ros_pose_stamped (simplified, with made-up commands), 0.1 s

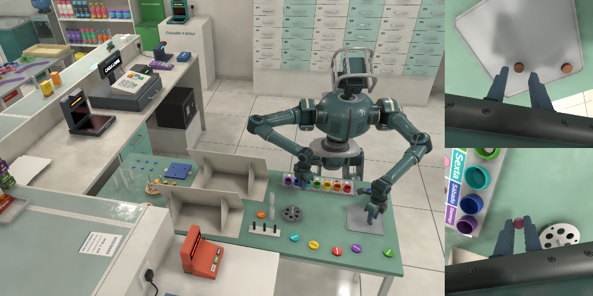R 383 -249 89, -1 1 -100, 88 48 -1, 16. L 552 68 43, 0 0 -100, -67 74 0, 34. Base. Camera 1723 -477 1335, -80 -10 -60, -9 99 -6
right_pose: {position: {x: 0.3826, y: -0.2490, z: 0.0893}, orientation: {x: -0.512, y: -0.859, z: 0.000, w: 0.006}}
right_gripper: {position: 0.0164}
left_pose: {position: {x: 0.5519, y: 0.0680, z: 0.0433}, orientation: {x: 0.358, y: -0.934, z: 0.000, w: 0.000}}
left_gripper: {position: 0.0336}
base: {forward: 0.0000, left: 0.0000, turn_left: 0.000}

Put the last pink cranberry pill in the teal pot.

right_pose: {position: {x: 0.3826, y: -0.2490, z: 0.0892}, orientation: {x: -0.512, y: -0.859, z: 0.000, w: 0.006}}
right_gripper: {position: 0.0137}
left_pose: {position: {x: 0.5519, y: 0.0670, z: 0.0384}, orientation: {x: 0.362, y: -0.932, z: 0.000, w: 0.000}}
base: {forward: 0.0001, left: -0.0002, turn_left: 0.000}
